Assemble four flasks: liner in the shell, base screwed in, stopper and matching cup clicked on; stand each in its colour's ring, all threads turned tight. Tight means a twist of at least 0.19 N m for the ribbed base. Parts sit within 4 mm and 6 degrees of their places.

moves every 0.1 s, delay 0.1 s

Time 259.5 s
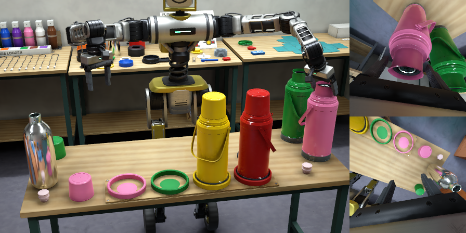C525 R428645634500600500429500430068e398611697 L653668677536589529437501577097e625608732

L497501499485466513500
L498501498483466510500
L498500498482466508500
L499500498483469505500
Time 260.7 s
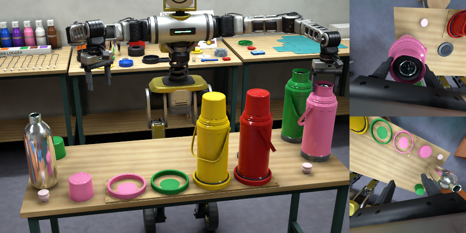C525 R428645634500600500429500430068e398611697 L652668676499600500400499505075e631612744

hold
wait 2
L500500500500505499500
L500503500500522499500
L500505500500539499500
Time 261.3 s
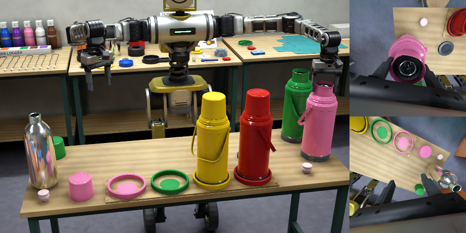C525 R428645634500600500429500430068e398611697 L652668676499600500401499511075e631612744

L501507500500547499500
L501508500499549499500
L501507500499549499500
L501507499499549499500
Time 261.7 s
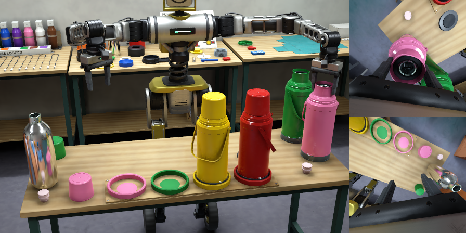C525 R428645634500600500429500430068e398611697 L652668676499600500430499571075e631613744

L502507499499549499500
L502507499499550499500
L502506499499550499500
L502506499499549500500
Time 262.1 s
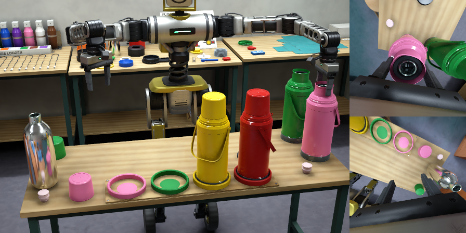C525 R427645634500600500429500430068e398611697 L652668676500600501495499600075e631614744

L501506499499549500500
L501506498499549500500
L501506498499549500500
L501506498499549501500
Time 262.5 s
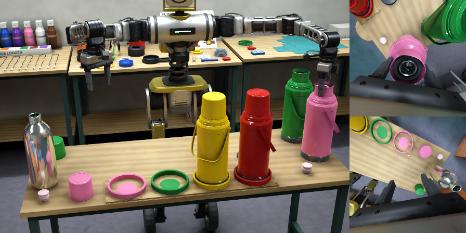C525 R428645634500600500429500430068e398611697 L652668676500600501561499579075e631614744

L501506499499549501500
L501506499499549501500
L500506499499549501500
L500506499500549501500
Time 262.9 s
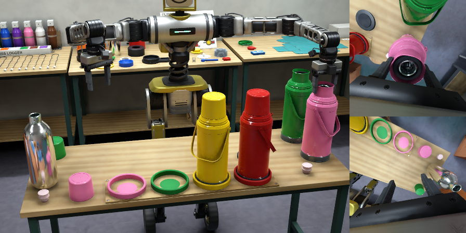C525 R428645634500600500429500430068e398611697 L652669676501600500598499519075e631615745

L500506498500549501500
L500507498500549501500
L500507499500549501500
L500506499500550501500
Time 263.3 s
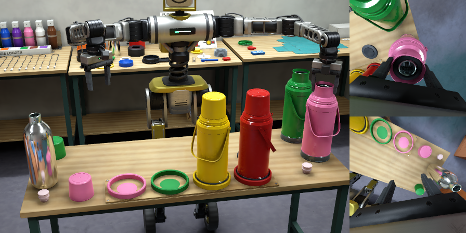C525 R428645634500600500429500430068e398611697 L652669676501600500587499450075e631616745

L500506499500550500500
L499507499501549500500
L499507500501549500500
L500507500501549500500
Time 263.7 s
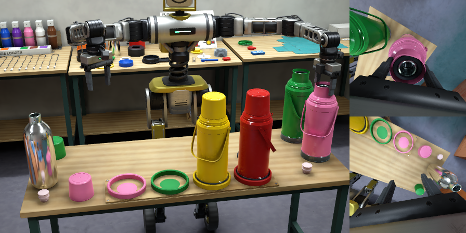C525 R428645634500600500429500430068e398611697 L652669676500600500532500405075e631616745

L500507500501549500500
L500506500501549500500
L499507500501549500500
L500507500501549500500
